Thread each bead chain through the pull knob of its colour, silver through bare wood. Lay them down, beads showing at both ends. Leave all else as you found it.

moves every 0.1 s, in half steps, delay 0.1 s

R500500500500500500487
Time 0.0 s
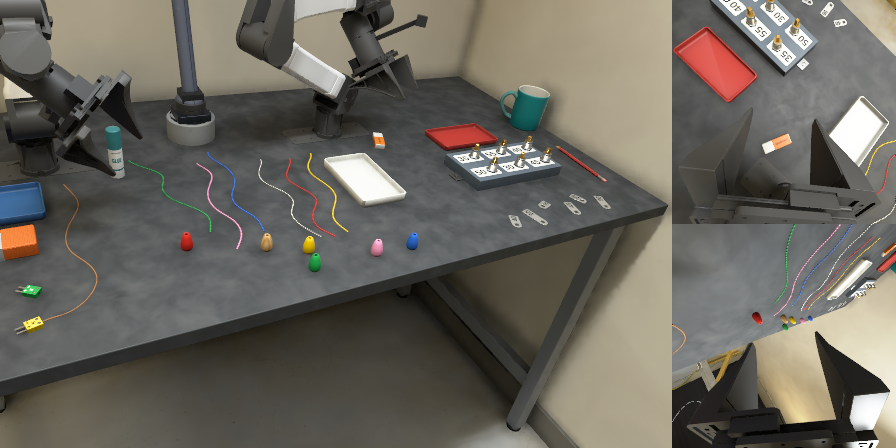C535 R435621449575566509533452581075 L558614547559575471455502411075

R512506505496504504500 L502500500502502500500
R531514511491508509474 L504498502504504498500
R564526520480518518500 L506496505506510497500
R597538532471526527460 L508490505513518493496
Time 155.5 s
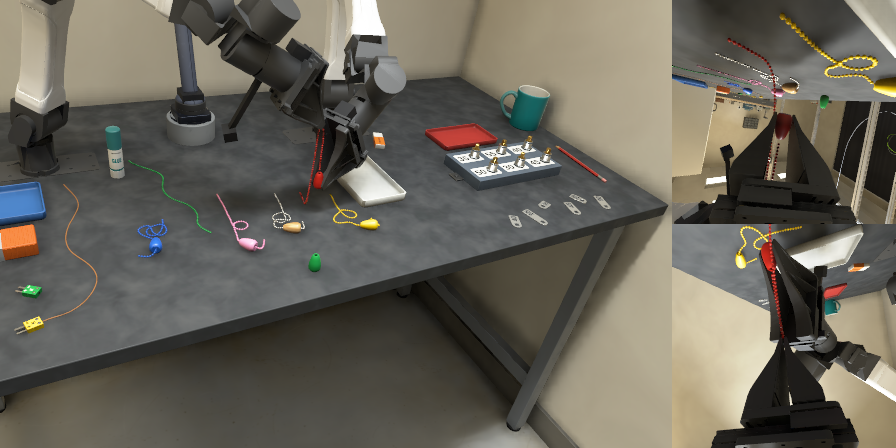C535 R508609462575556534462494592003 L508631468445546431579502438019

hold
hold
hold
hold
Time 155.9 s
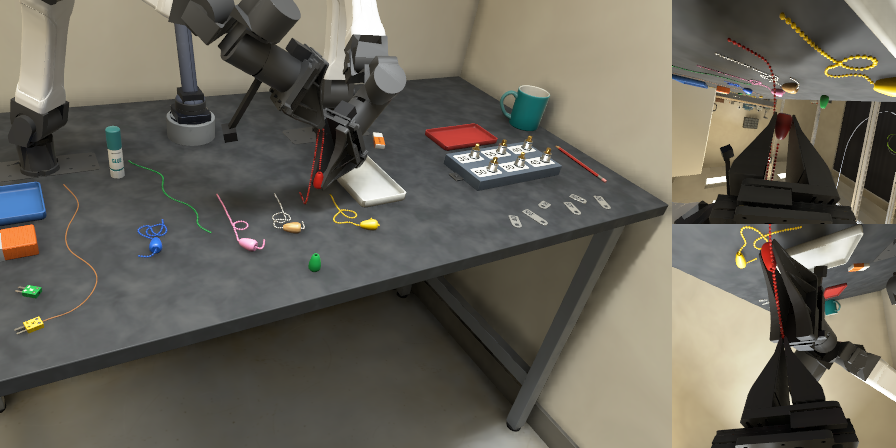C535 R508609462575556534462494592003 L508631468445546431579502438019

hold
hold
hold
hold
hold
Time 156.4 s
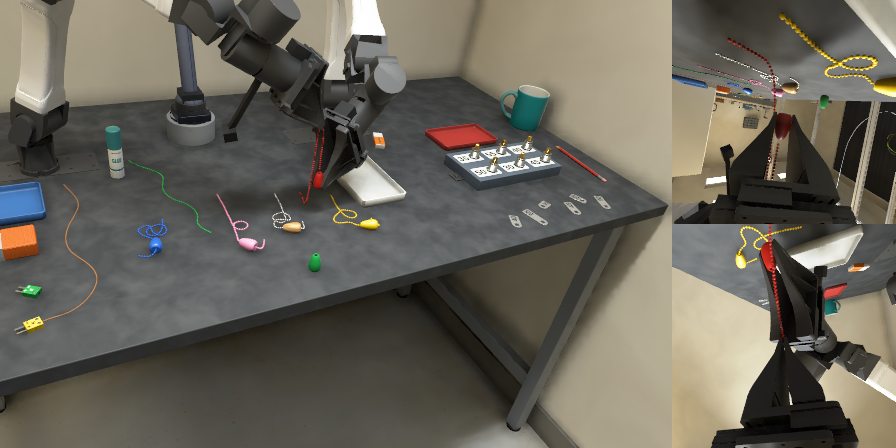C535 R508609462575556534462494592003 L508631468445546431579502438019

L502498498
L500498500
L500496502
L500498504502498500500
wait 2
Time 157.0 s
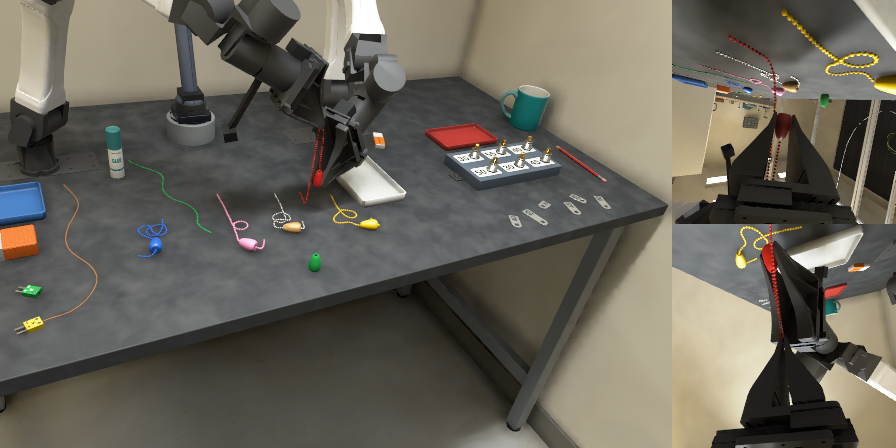C535 R508609462575556534462494592003 L508630468445546431579502439019

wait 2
L498496496498500500500
L497492494496502502500
L499480494492502501500
R500498502 L500474496490502499500
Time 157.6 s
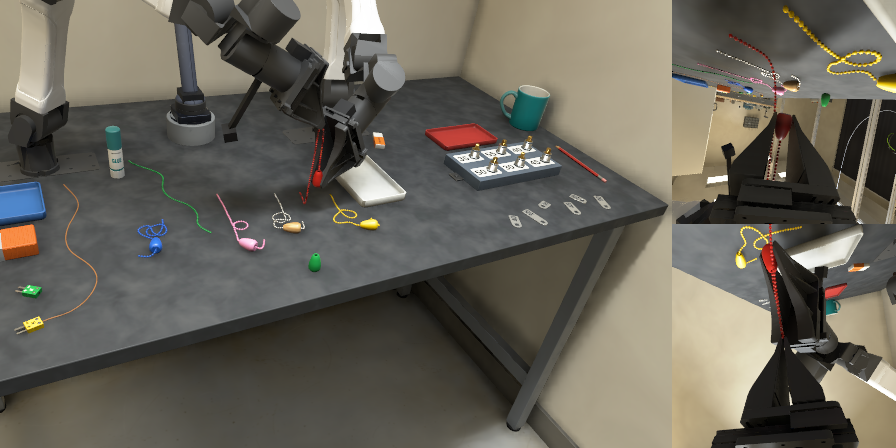C535 R508609462575556534462494592003 L508629468444545430578501438019

R499506506 L500476502
R497516510 L499484508
R497532514 L498492516
R498544520 L496496522
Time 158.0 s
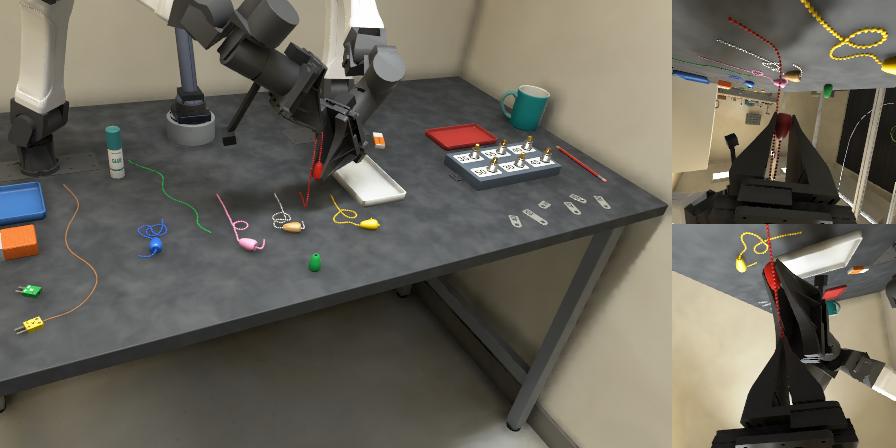C535 R507612464575556535462494592003 L508626469445543429578498438019

R498552524 L494500525
R497552526 L491500527
R498542520 L494500523
R499528514 L494500518
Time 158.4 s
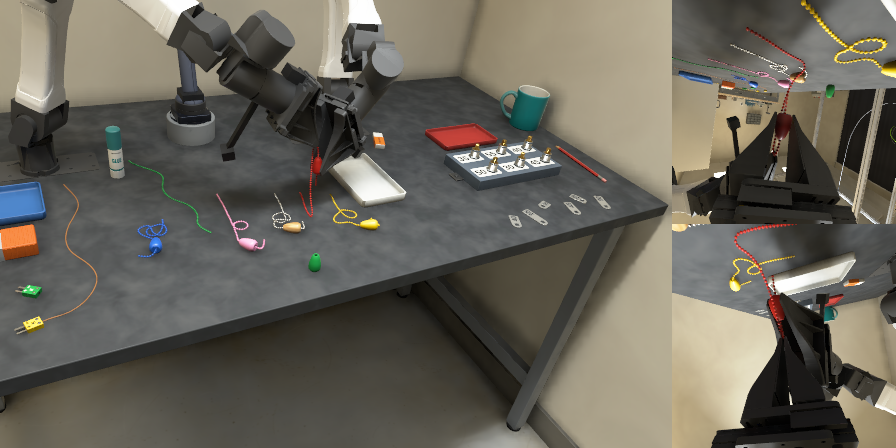C535 R507622469575556535461494592003 L507626473445543429579498438019

R499512506
L498500504
hold
hold
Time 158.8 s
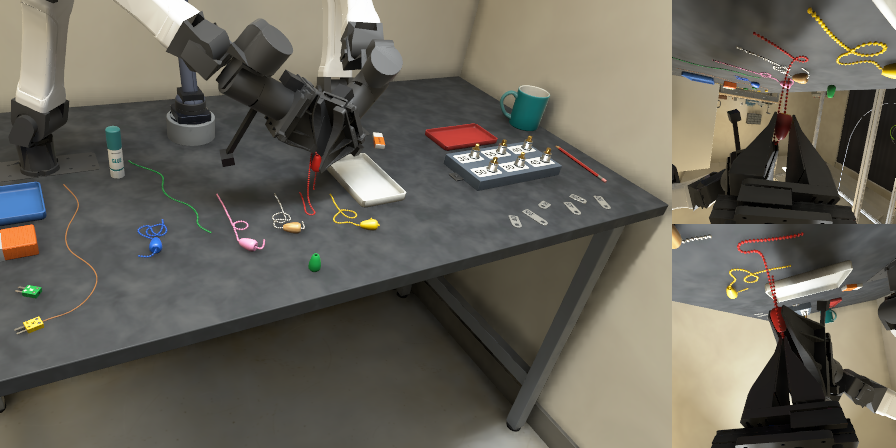C535 R507623469575556535461494592003 L507626474445543429579498438019

hold
hold
hold
hold
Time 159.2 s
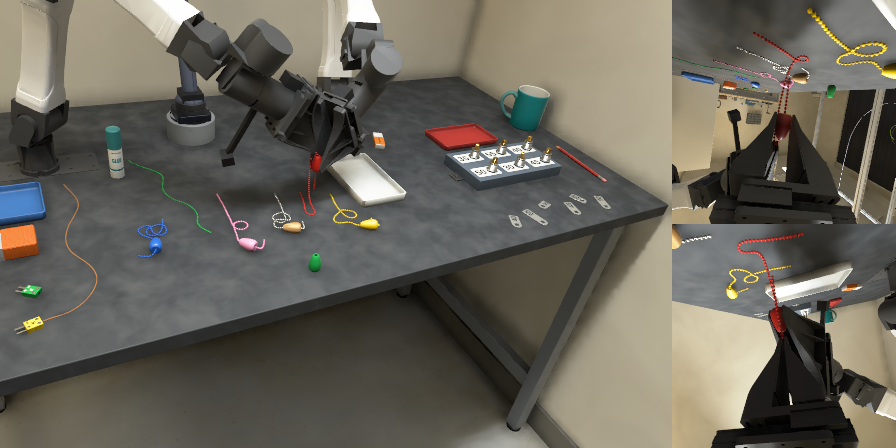C535 R507623469575556535461494592003 L507626474445543429579498438019

hold
hold
hold
hold
R502500498500500500507
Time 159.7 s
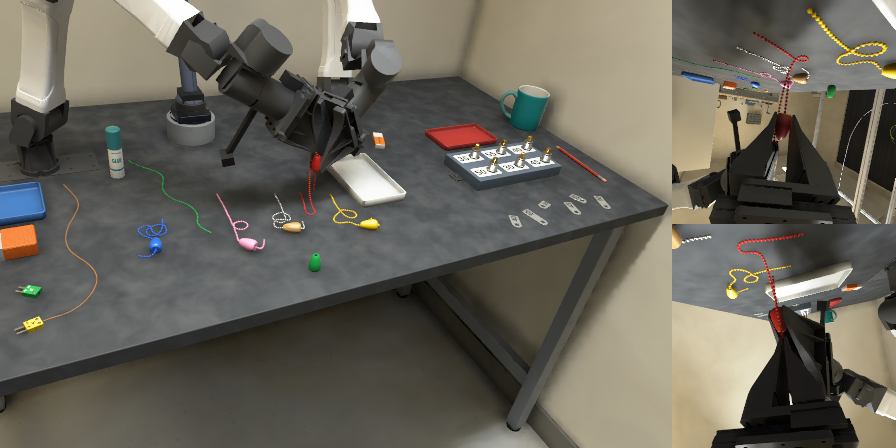C535 R506623469575556535461494592003 L507626474445543429579498438019

hold
hold
R500500498
R487496493500508502500
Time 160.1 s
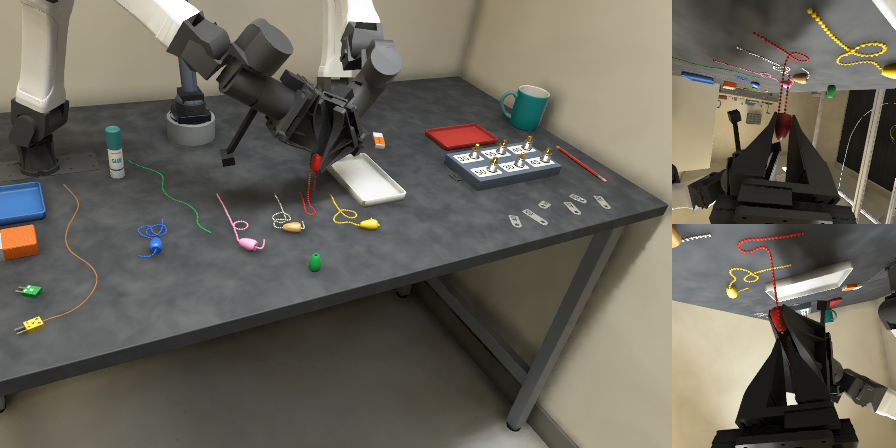C535 R507623469575556535461494592009 L507626474445543429579498438019

R459486486499518506500
R421486466497536514505 L498502504505502494500
R381498442496554520500 L500506504516504483500
R351520423495568526500 L501514506536506463500
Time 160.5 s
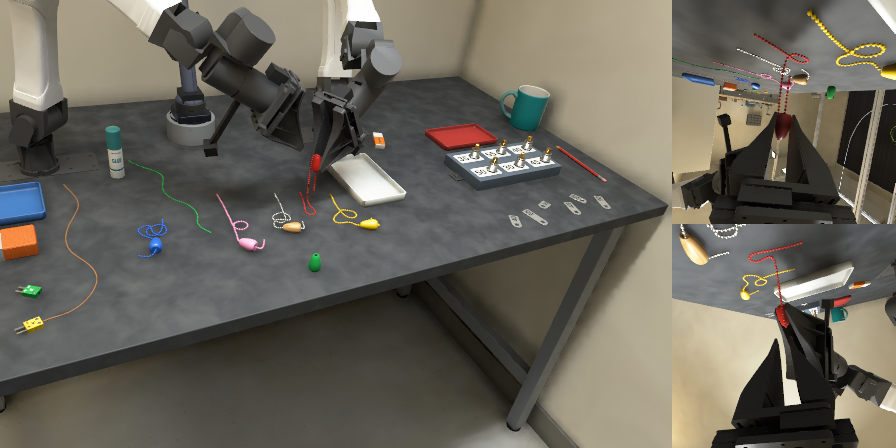C535 R491622461576563514486494599014 L507626474447551432577497437019

R332538413497576530500 L503524510556510445500
R333548415497574530505 L502534520571512431500
R345550425499568528500 L501540528580514421500
R375542442500556524503 L503544534584516418500
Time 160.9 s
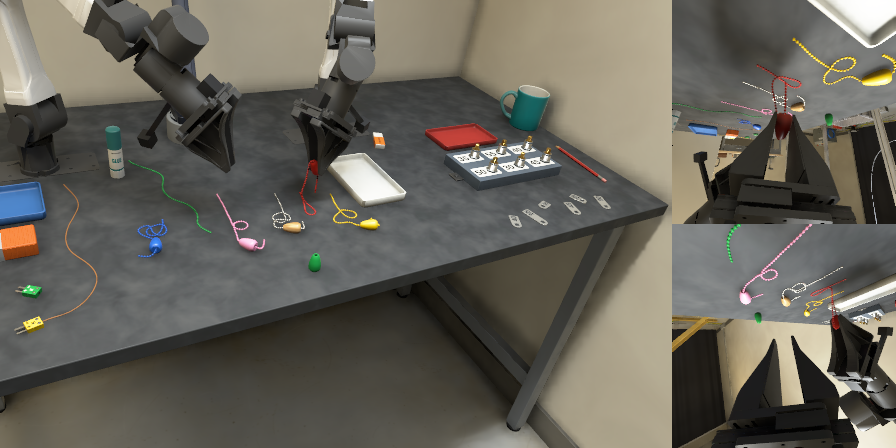C535 R465629447566573483527497596019 L507632476470587462572494430019

R411532463500538518500 L502550536586518418500
R447520483501522510500 L502548542582516422500
R473512493 L499542548573514427500
L495532554558510441500
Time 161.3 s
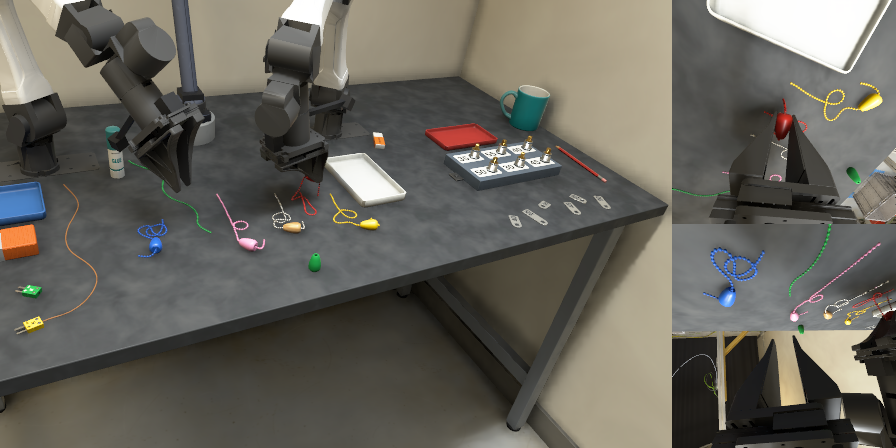C535 R454633442557577472544500590022 L507641484518597513561499421019

L489526553538508461500
R494504503 L487522553522504478500
L485520549
L490518539505500494500
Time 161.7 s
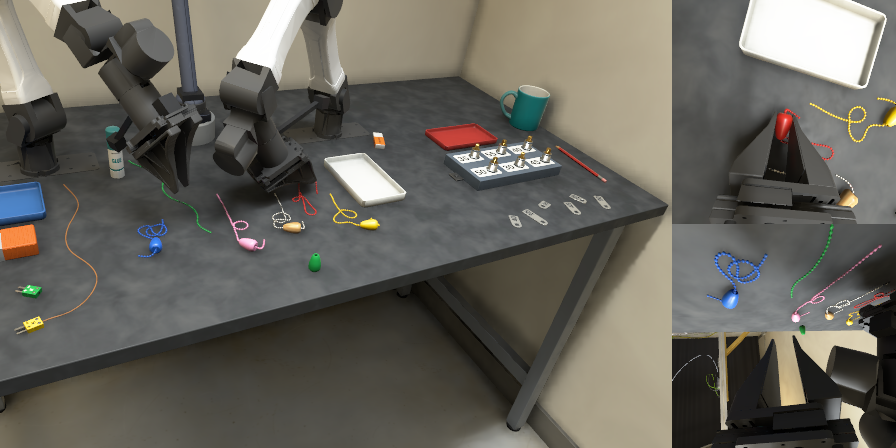C535 R454633442556578472544500590022 L504645494536589529558503419019

L494512525
L495506514
hold
L498502502
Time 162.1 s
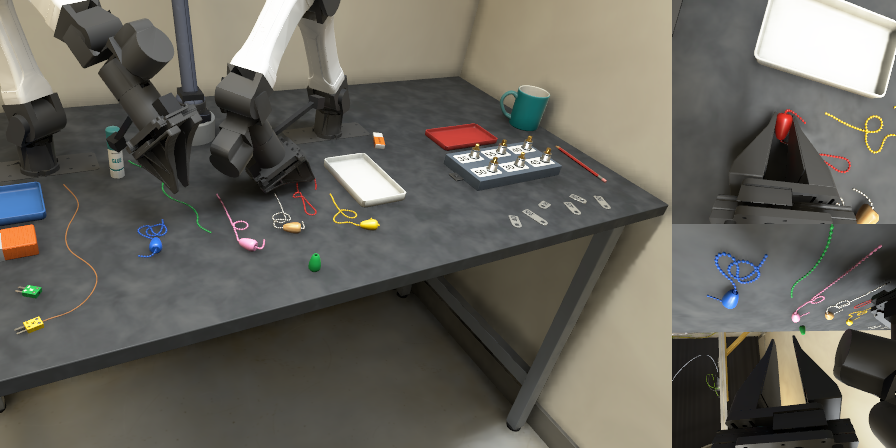C535 R454633442556578472544500590022 L504647497537588530558503419019

hold
hold
L492502499
L488502497
L488502497
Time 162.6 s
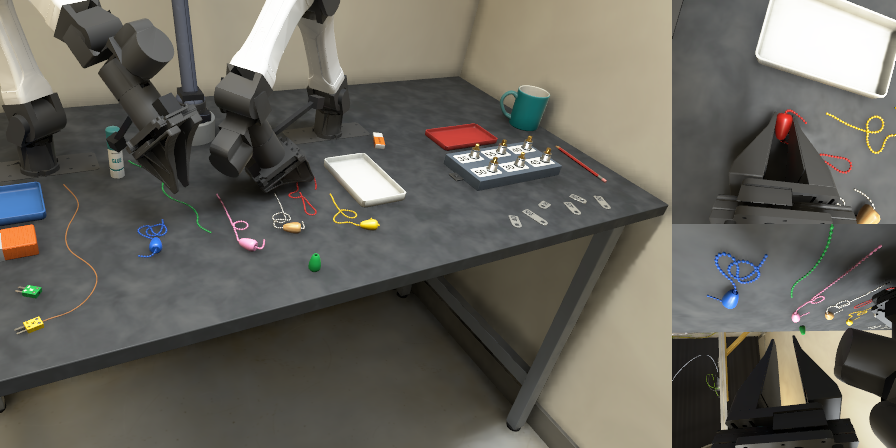C535 R454633442556578472544500590022 L503647497537588529558502419019

L490502497
hold
L496500502
hold
